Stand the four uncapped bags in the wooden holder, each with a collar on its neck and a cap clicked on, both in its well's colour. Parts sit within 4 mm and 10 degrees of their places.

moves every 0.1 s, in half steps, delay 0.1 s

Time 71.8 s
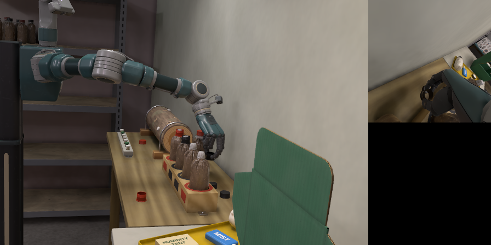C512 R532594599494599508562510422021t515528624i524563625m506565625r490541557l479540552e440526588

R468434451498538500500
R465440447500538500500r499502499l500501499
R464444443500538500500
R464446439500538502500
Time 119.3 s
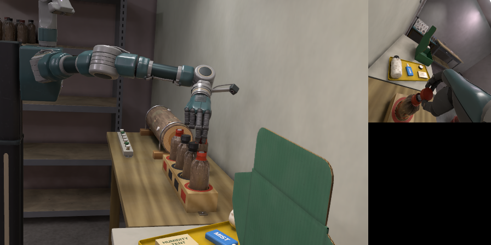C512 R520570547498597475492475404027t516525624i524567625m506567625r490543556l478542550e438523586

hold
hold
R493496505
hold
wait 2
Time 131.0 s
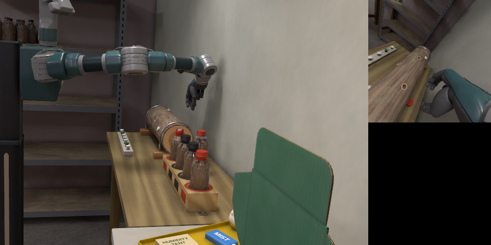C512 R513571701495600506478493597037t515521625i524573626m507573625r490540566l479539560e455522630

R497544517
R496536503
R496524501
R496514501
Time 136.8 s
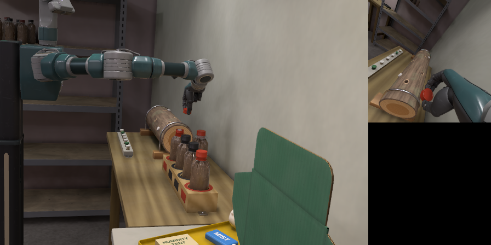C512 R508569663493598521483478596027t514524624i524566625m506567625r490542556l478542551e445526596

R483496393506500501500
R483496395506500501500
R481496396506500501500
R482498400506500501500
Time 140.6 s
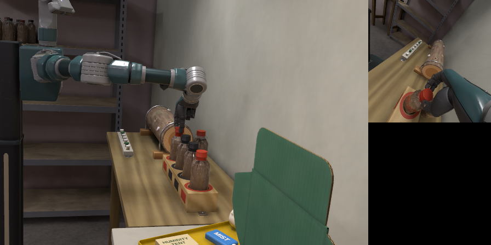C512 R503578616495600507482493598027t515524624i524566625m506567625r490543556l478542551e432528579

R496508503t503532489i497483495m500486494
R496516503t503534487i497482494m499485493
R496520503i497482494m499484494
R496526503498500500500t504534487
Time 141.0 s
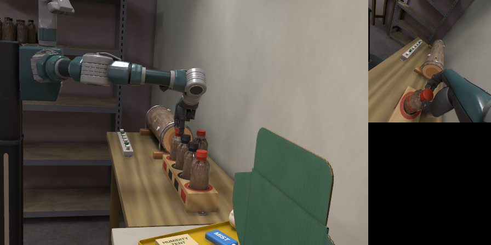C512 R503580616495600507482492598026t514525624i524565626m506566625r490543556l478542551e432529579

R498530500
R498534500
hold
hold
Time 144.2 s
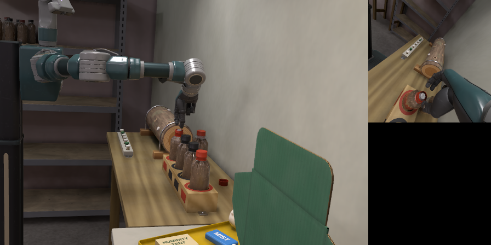C512 R503574616499600500482500598030t515524624i524569625m507570625r490540566l479539559e431526578

Rt500509501i500495500m500495500
R496502503t500502501i500496500m500496500
R496502501t500503500
R496504501t500503499i499497500m500497500
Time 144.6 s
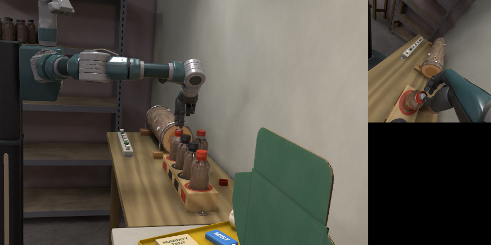C512 R503575616499600500482500598010t515534625i524559625m507559625r490540566l479539559e431526578

R496506501t501508498i499496499m500496499r500500498l500500498
R496510503t500501500i500501500m500499500r499500500l501500500
R496514503i500502500m500501500r500500501l500500501
R496514503
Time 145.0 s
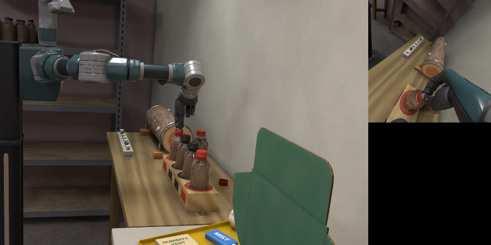C512 R503576616499600500482500598001t516539623i523555625m506556625r490540565l479539558e431527578

R498512500
R498512500
Ri501502501
R498508500498500500500t500498501i501502501
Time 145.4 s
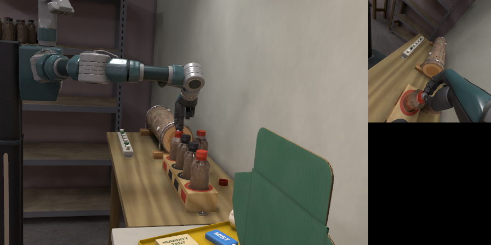C512 R503578616500600501482499598004t515538624i523556625m506557625r490540566l478539560e431528578

hold
Rt500497501
R496506501t499496501
R496498501500498500500t499490501i500504500m500505500
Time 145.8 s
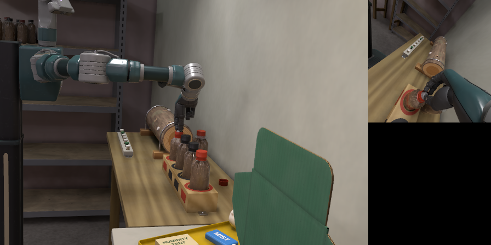C512 R503578616499600500482500598004t515539624i524558626m506557625r490540566l478539560e431528578

R496484501500490500500t500483501i500510500m500511501e506490509
R496470501500480498500t500476500i500514500m500515501e513484516
R494460501499470496500t500479499i500517500m500517500
R490462500497464492500t500489499i500513499m500513499
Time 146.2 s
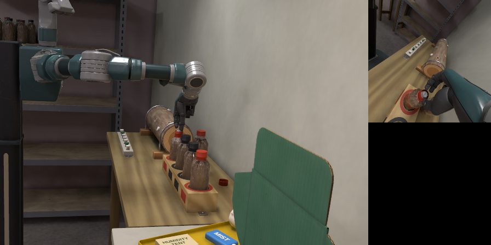C512 R503575616500600500475500597029t515523625i524567626m507567626r490540566l478539560e432526579

R487472496496462490500t500497500
R485480492496462488500
R485484492494462489500
R485486492492462489500
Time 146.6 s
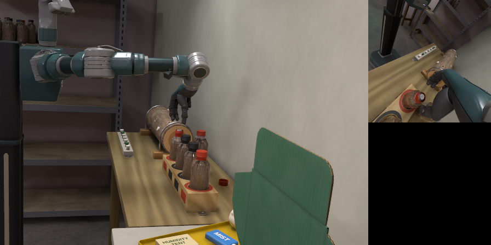C512 R501569615507600499450504587053t515512624i524580625m507580625r490540566l478539560e433523581

R487488494492462489500
R489492494492462489500
R491494491492462489500
R492496491491462491500
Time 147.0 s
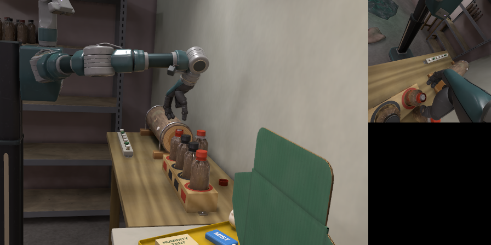C512 R500567613516599497429513569053t515513624i524580625m507580625r490540566l478539560e433522581

R494498491489462492500
R495500493489462494500
R495498493489462494500
R494498491489462494500e503488506
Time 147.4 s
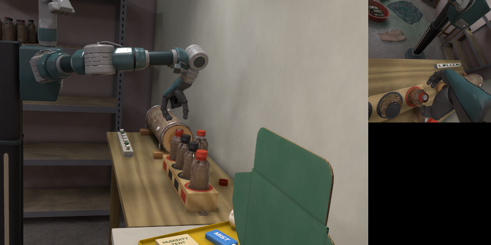C512 R499567610523597495414522546053t515513624i524580625m507580625r490540566l478539560e434521582

R496498490487464492500
R496500490485464494500
R496500490485462496500
R496500490485462496500
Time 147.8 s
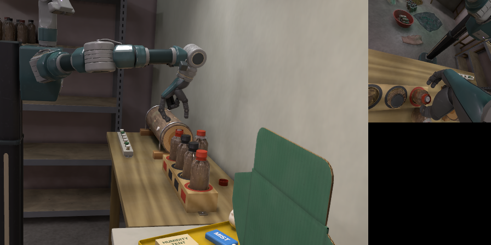C512 R499567608529596493406529519053t515513624i524580625m507580625r490540566l478539560e434519582

R496498490485462496500
R495498493486464498500e499482504
R497498492486464500500e499478506
R499498492486462502500
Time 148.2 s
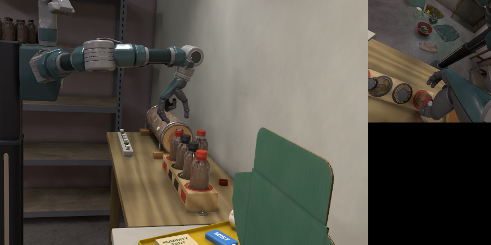C512 R499567605532594492406532490053t515513624i524580625m507580625r490540566l478539560e433517582

R499500492487462504500
R503500491487464504500
R505498491487464504500
R507498493487462504500
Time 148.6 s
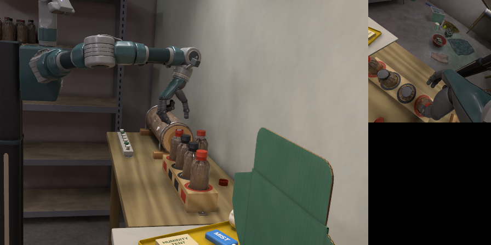C512 R500567603532594492412527462053t515513624i524580625m507580625r490540566l478539560e433515583

R511498492487462506500
R513498494487462506500
R515498493489462506500
R517498493489462506500
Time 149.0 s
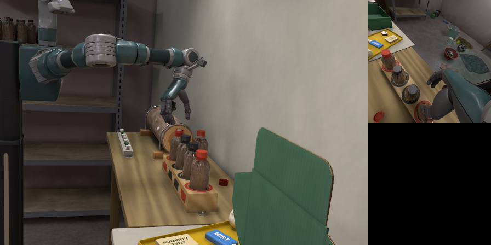C512 R503567601531595492425519437053t515513624i524580625m507580625r490540566l478539560e434514585

R517500493489462508500
R519500493489462508500e504490510
R521498495491462508500e503492508
R521496495491462506500e503496504
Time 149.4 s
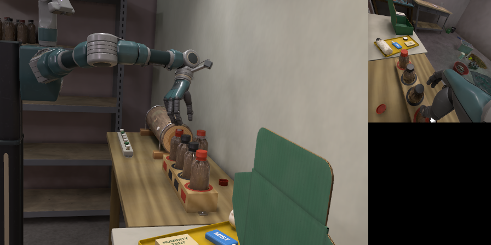C512 R507567599527596493445509417053t515513624i524580625m507580625r490540566l478539560e435513586

R521498495491462508500e502502502
R521498495491462508500e502508500
R523500494491462508500
R525500494493462507500
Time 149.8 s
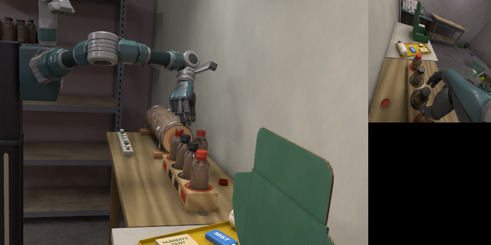C512 R512567598523597494469501405053t515513624i524580625m507580625r490540566l478539560e435512586

R530500495493462509500
R532500495496462511500
R534500497496462511500
R534502495496462511500
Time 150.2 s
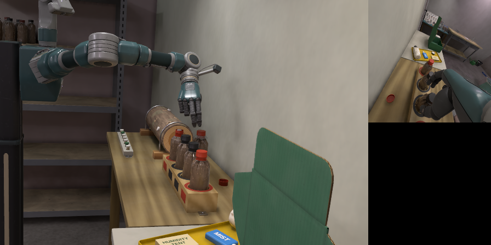C512 R519567597518598495497496400053t515513624i524580625m507580625r490540566l478539560e435513587

R536504496498462511500
R538506496498462511500
R538506498500462510500
R540512500500462510500
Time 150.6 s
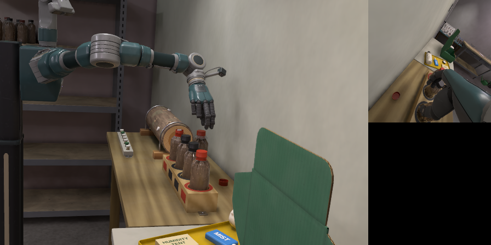C512 R526569595510599497525495403053t515513624i524580625m507580625r490540566l478539560e437514588

R542522499500462512500
R542532499502462510500
R543542501501460508500
R536556500501462504500
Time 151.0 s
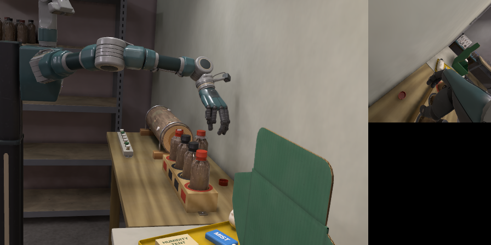C512 R536573595501600500551499414053t515513624i524580625m507580625r490540566l478539560e441517592

R533574501500464502500
R523588502500470500500
R514592502500480498500
R504584501
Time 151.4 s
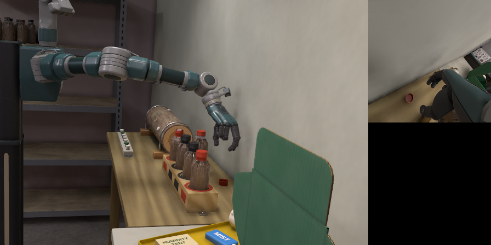C512 R543588595498600500571501430053t515513624i524580625m507580625r490540566l478539560e444525595

R500568502
R499550504
R497534505500498500500
R496518503
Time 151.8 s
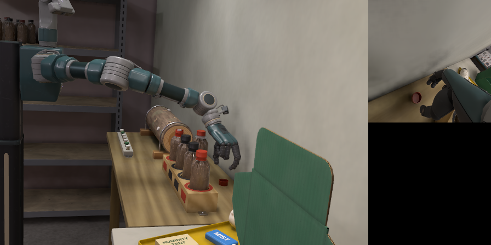C512 R545604595499600500574501432053t515513624i524580625m507580625r490540566l478539560e446532597

R496506501
hold
hold
hold
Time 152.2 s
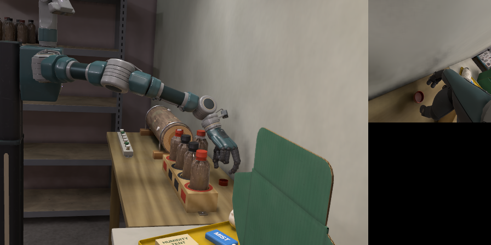C512 R545607595499600500574501433053t515513624i524580625m507580625r490540566l478539560e446534597

R499514504500502498500t500506500i500495500m500495500
R499532508
R499546506500502498500
R498544502t500504500i500496500m500496500
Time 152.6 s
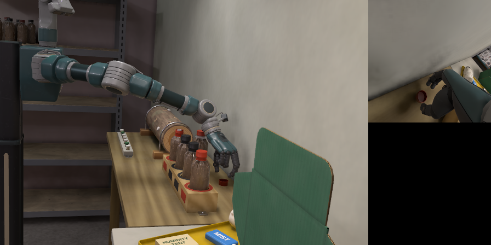C512 R545611596500600500574500432044t515517624i524576625m507576625r490540566l478539560e447536598

R496536501t500504500i500496501m500496501
R496524501t500504500i500496500m500496500
R496512503t500504500i500495500m500495500
Rt500504500i500494500m500495500
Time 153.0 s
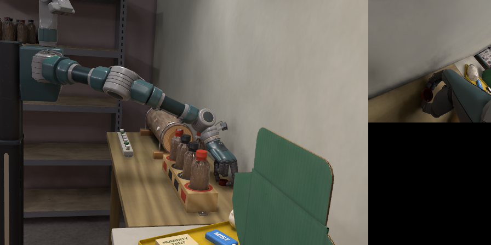C512 R545619596500600500573500432035t515522624i524571625m506572625r490540566l478539560e448540601

Rt500505500m500495500
Rt500500499i499495500m500495500
Rt500504499i499498499m500498499r500500499
Rt501512497i499496498m500496498r500500497l501500498
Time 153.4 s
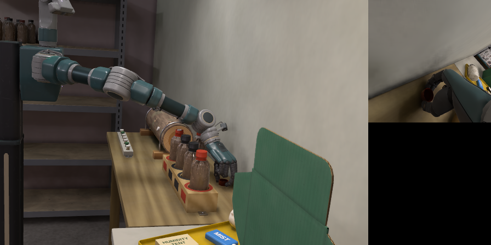C512 R545619596500600500573500432030t515522624i524567626m506567626r490540566l478539560e448541601

Rt502519495i499494498m500495497
Rt502519495i499492498m499493497r500500497l501501497
Rt501517496r500500497l501500497
Ri499491498
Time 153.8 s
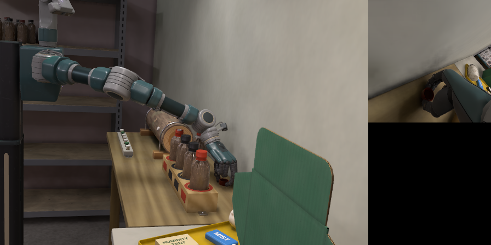C512 R545619596500600500573500432027t515525624i524568625m506567625r490540563l479540557e448541601

R494490503r500500497l500500498
R494476503r500500497l500500498
R494456501e495474493
R492436501500498500500r500501497l500501498e493466485
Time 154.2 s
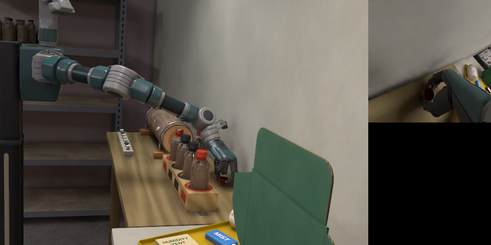C512 R545616596500600500573500432027t515525624i524567625m506567625r491540559l479539554e447539600

R488416502500496500500e486452478
R482400503500494500500e478452467
R472392503500492500500r499501499l500501498e471450458
R462394502500490500500e464452453
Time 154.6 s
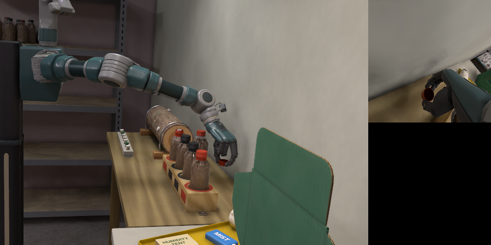C512 R543598596500600500576499435027t515525624i524567625m506567625r491541557l479540552e444529594

R450400502500490500500e457456450
R438408502500490500500r500501499e446464444
R423420500500492502500
R409436501502492502500
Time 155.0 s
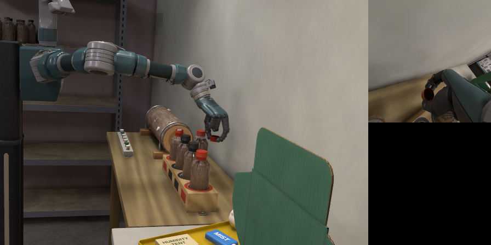C512 R532578596501600499580499440027t515525624i524567625m506567625r490542556l478541551e434520583

R397454501500490502500
R391470501500490500500
R389486502500490500500
R387498502500492502500
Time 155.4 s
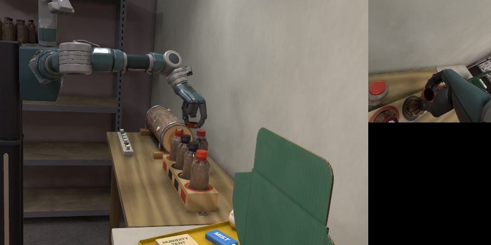C512 R511569595501600500584499445027t515525624i524567625m506567625r490542556l478541551e418520569

R387512502500492502500
R391528502500490502500
R397546501500490502500
R407562501500492502500
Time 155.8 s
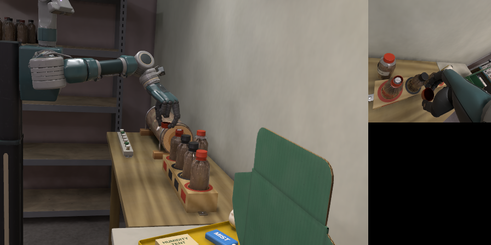C512 R489572595501600500587499451027t515525624i524567625m506567625r490542556l478541551e401532558

R419576501500492502500e422562484
R436588502500490500500e427552489
R450596502502490500500e438532494
R462600500500492500500e457502495
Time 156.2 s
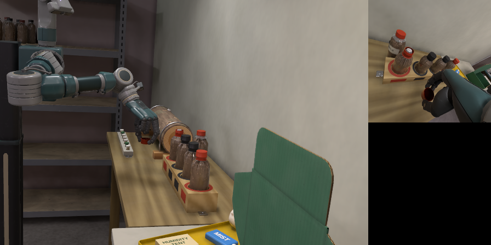C512 R473589595501600500590499457027t515525624i524567625m506567625r490542556l478541551e385544555

R474596500500494502500t500515497m501492498l500501500e479484495
R484586503500494500500e498482498
R492570501e512480500
R496554501e516480499
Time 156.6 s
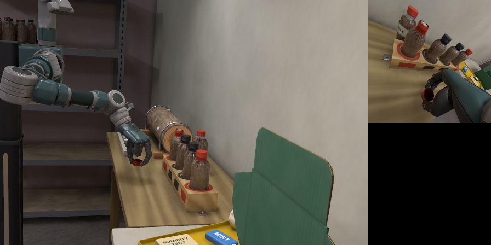C512 R469609595500600500592500461027t514525624i524567625m507567625r490543556l478542551e380542554

R496538501t502516496r500501500
R498524502500500500500
R498514500
hold
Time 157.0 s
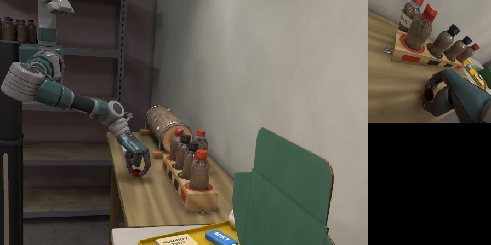C512 R469617595500600500592500461027t514525624i524567625m507567625r490543556l478542551e383540554

hold
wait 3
R499498504
hold
hold
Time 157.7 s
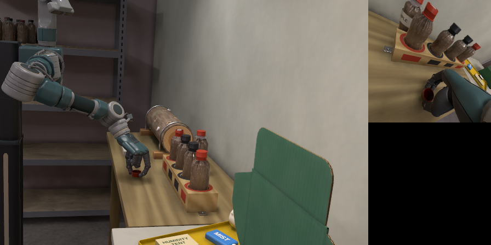C512 R469617595500600500592500461027t514525624i524567625m507567625r490543556l478542551e384539554

hold
R501506496
R502510489t503517496
R501510492
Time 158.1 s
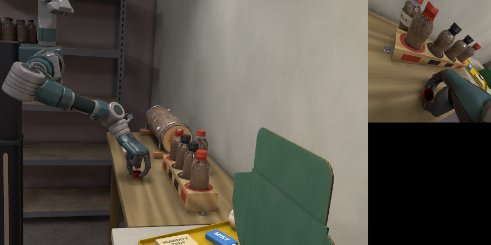C512 R469618594500600500592500461027t514525624i524567625m507567625r490543556l478542551e384539554

R498506498
hold
R498500502
hold
hold
